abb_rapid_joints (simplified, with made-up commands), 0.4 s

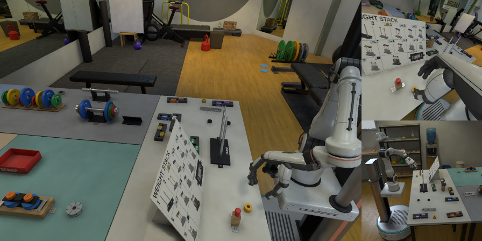R joints -72 -15 125 -71 94 110, 337 302 156, 26 22 -94, 69 -73 2, 49, tips 22 31 176, 34 101 178, 9 102 177, -14 57 93, -30 56 84. Torso joints 408. Base. Camera 548 890 807, 14 -82 -56, -98 -18 3
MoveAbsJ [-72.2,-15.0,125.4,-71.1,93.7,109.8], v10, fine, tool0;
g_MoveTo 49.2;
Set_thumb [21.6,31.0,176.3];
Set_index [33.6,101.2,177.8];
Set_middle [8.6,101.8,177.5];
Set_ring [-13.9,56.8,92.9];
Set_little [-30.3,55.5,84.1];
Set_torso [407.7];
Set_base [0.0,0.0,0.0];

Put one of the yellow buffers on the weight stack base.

MoveAbsJ [-72.4,-12.3,129.6,-70.7,91.6,123.7], v150, fine, tool0;
g_MoveTo 49.9;
Set_thumb [21.7,30.7,176.7];
Set_index [33.6,101.6,178.6];
Set_middle [8.6,102.6,177.9];
Set_ring [-14.1,57.2,94.1];
Set_little [-30.0,55.8,84.3];
